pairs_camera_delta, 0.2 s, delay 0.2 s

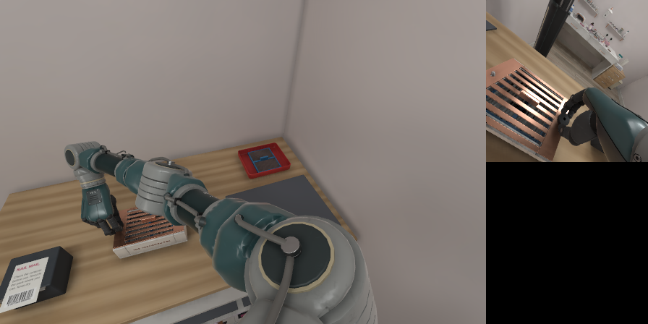R -381 186 679, 1 72 69, 32 65 -69, 18, tips 15 31 124, 24 65 125, 6 63 125, -10 43 55, -22 42 51. Base. Head -64 44. Camera 692, 0 -72 -69

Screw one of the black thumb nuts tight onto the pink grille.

position x=+0 y=+4 z=+4 rotation rx=+0.1 ry=+0.0 rz=+0.1 grip=-15 thumb thumb_x=+2 thumb_y=+15 thumb_z=-5 index index_x=-1 index_y=-8 index_z=-2 middle middle_x=+0 middle_y=-6 middle_z=-2 ring ring_x=+0 ring_y=+0 ring_z=+0 little little_x=+1 little_y=-1 little_z=+1 | base forward=+0 left=+0 turn_left=+0.0
